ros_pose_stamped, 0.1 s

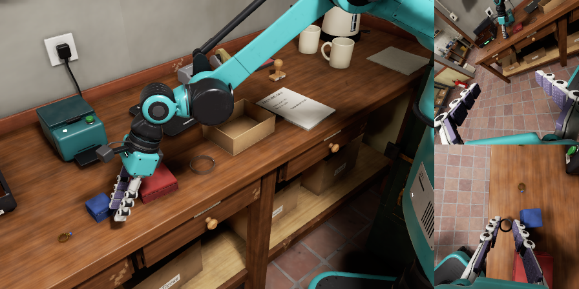R 769 93 63, 38 26 -89, 57 -82 0, 28. L 236 432 243, 81 -36 -47, -56 -72 -40, 116. Camera 476 630 674, 11 -78 -62, -99 -12 -2
right_pose: {position: {x: 0.7686, y: 0.0926, z: 0.0631}, orientation: {x: -0.928, y: -0.289, z: -0.224, w: 0.069}}
right_gripper: {position: 0.0283}
left_pose: {position: {x: 0.2365, y: 0.4319, z: 0.2425}, orientation: {x: -0.772, y: 0.372, z: -0.515, w: 0.014}}
left_gripper: {position: 0.1160}

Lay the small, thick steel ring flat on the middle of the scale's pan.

right_pose: {position: {x: 0.7688, y: 0.0905, z: 0.0682}, orientation: {x: -0.928, y: -0.289, z: -0.225, w: 0.070}}
right_gripper: {position: 0.0000}
left_pose: {position: {x: 0.2368, y: 0.4321, z: 0.2424}, orientation: {x: -0.772, y: 0.372, z: -0.515, w: 0.015}}
